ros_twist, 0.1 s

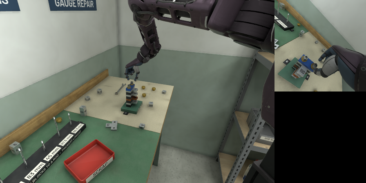R 227 -642 1015, 0 0 -100, 86 -51 0, 15, tips 13 20 104, 12 59 105, 6 37 62, -8 34 55, -18 33 50. Base. Camera 380 101 1344, -21 -86 -47, -97 23 2

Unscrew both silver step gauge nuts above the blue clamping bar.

twist: {linear: {x: 0.035, y: 0.053, z: 0.006}, angular: {x: 0.01, y: -0.01, z: -0.63}}
gripper: {position: 0.015}
thumb: {thumb_x: 0.000, thumb_y: 0.000, thumb_z: 0.000}
index: {index_x: 0.000, index_y: 0.000, index_z: 0.000}
middle: {middle_x: 0.000, middle_y: 0.000, middle_z: 0.000}
ring: {ring_x: 0.000, ring_y: 0.000, ring_z: 0.000}
little: {little_x: 0.000, little_y: 0.000, little_z: 0.000}
cmd_vel: {linear: {x: 0.000, y: 0.000}, angular: {z: 0.00}}
